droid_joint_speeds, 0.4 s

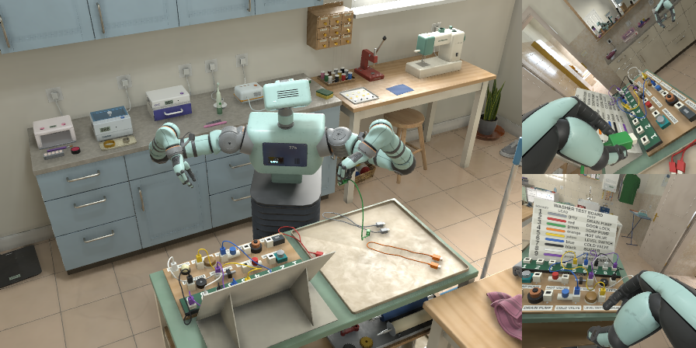R joints 26 80 29 118 131 -104 80, 434 -330 245, -1 50 -86, 100 0 -1, 16, tips 13 19 105, 13 59 106, 6 37 62. L joints 82 70 -17 93 140 -111 36, 511 225 331, 3 -17 -99, -63 76 -15, 5, tips 14 -28 105, 13 -53 106, 6 -38 53. Torso joints 185. Base. Camera 1986 127 1320, -83 -11 -55, -11 99 -2

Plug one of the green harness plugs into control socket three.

[0.00, -0.02, -0.01, -0.03, -0.01, -0.01, -0.03, 0.80, 0.000, 0.000, 0.000, 0.000, 0.000, 0.000, 0.000, 0.000, 0.000, 0.03, -0.03, -0.03, -0.02, -0.02, -0.01, 0.01, 1.00, 0.000, 0.000, 0.000, 0.000, 0.000, 0.000, 0.000, 0.000, 0.000, 0.000, -0.001, 0.001, 0.000]
